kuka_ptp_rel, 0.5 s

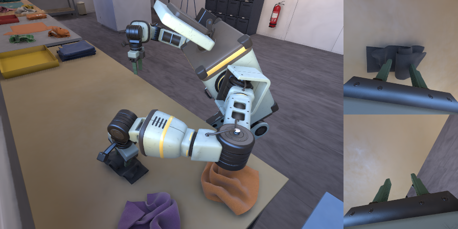R joints 135 45 -79 112 103 -103 -84, 469 -200 134, 1 0 -100, -45 -89 -1, 54. L joints 135 67 -97 96 -77 77 61, 556 372 55, 16 -25 -95, 52 -80 30, 48. Torso joints 280. Base. Camera 461 872 626, -14 -78 -61, -98 17 0

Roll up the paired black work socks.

L: PTP_REL {A1 2.25, A2 -6.80, A3 -2.49, A4 -3.05, A5 -4.96, A6 11.38, A7 4.25}
L: GRIP(54.0)
